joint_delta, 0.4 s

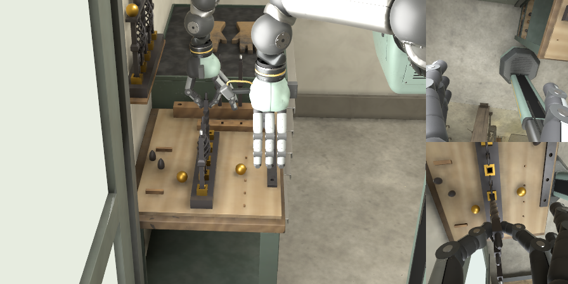R joints 106 22 -121 90 -66 18 -20, 555 -133 1100, -6 0 -100, -100 4 6, 5, tips 0 -13 144, 23 77 145, 0 10 146, -23 78 145. L joints 155 58 -142 127 -78 28 -123, 409 339 1268, 0 0 -100, 0 -100 0, 126, tips 0 76 145, 23 -74 147, 0 -74 147, -23 -74 147. Torso joints 922. Base. Camera 479 1578 2025, 3 -85 -52, -100 -3 -1

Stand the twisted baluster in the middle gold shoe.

R477488480479526494499495t500523487i500500500m500465477r500500500 L499501500501501499501500 T501 B500500500
